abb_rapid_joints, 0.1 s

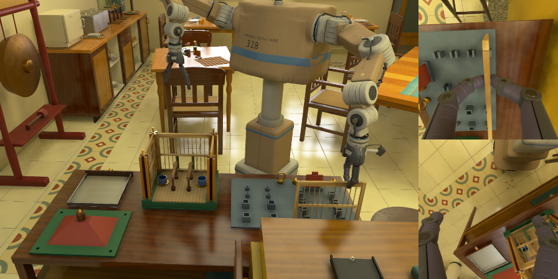R joints 126 41 -128 119 -66 17 73, 345 -303 329, 0 -1 -100, 0 100 -1, 126, tips 0 -74 146, 0 74 147. L joints 92 50 -123 56 -62 18 -44, 417 537 186, 0 0 -100, 80 60 0, 1, tips 0 8 145, 0 -9 146. Torso joints 734. Base. Camera 1434 806 854, -68 -57 -47, -64 77 -1
T_ROB_R: MoveAbsJ [126.0,40.9,-128.1,119.3,-66.4,16.9,72.9], vmax, fine, tool0;
T_ROB_R: g_MoveTo 126.1;
T_ROB_R: Set_thumb [0.0,-74.4,146.1];
T_ROB_R: Set_index [0.0,73.7,146.7];
T_ROB_L: MoveAbsJ [91.5,50.4,-123.5,55.9,-62.5,18.2,-43.7], vmax, fine, tool0;
T_ROB_L: g_MoveTo 1.0;
T_ROB_L: Set_thumb [0.0,8.1,145.0];
T_ROB_L: Set_index [0.0,-9.4,145.8];
Set_torso [733.9];
Set_base [0.0,0.0,0.0];

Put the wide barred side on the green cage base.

T_ROB_R: Set_index [0.0,73.6,146.8];
T_ROB_L: MoveAbsJ [92.1,50.7,-123.4,56.4,-62.9,18.1,-43.7], vmax, fine, tool0;
T_ROB_L: g_MoveTo 0.0;
T_ROB_L: Set_thumb [0.0,-19.8,126.9];
T_ROB_L: Set_index [0.0,31.1,116.4];
